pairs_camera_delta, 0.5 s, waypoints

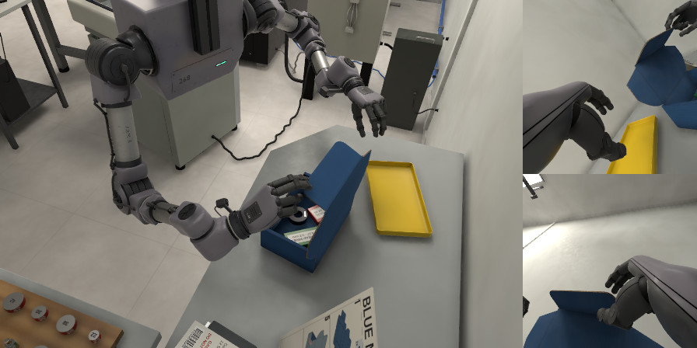R 86 38 875, 91 -18 38, 22 -59 -78, 38, tips 15 22 124, 23 76 125, 5 74 125, -11 41 64, -27 37 58. L 313 -120 1149, 24 96 13, -30 -6 95, 64, tips 15 -7 124, 24 -86 125, 5 -86 125, -11 -40 66, -27 -37 60. Base. Camera 1695, 1 -70 -71

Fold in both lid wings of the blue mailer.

R: position x=-41 y=+7 z=-21 rotation rx=+2.3 ry=-2.1 rz=+2.1 grip=+40 thumb thumb_x=+0 thumb_y=-23 thumb_z=+0 index index_x=+2 index_y=+19 index_z=+0 middle middle_x=+0 middle_y=+21 middle_z=+0 ring ring_x=+0 ring_y=+0 ring_z=+1 little little_x=+0 little_y=+0 little_z=+0 | L: position x=+0 y=+1 z=+0 rotation rx=+0.0 ry=+0.0 rz=-0.1 grip=+1 thumb thumb_x=+0 thumb_y=+0 thumb_z=+0 index index_x=+0 index_y=+0 index_z=+0 middle middle_x=+0 middle_y=+0 middle_z=+0 ring ring_x=+0 ring_y=+0 ring_z=+0 little little_x=+0 little_y=+0 little_z=+0 | base forward=+0 left=+0 turn_left=+0.0
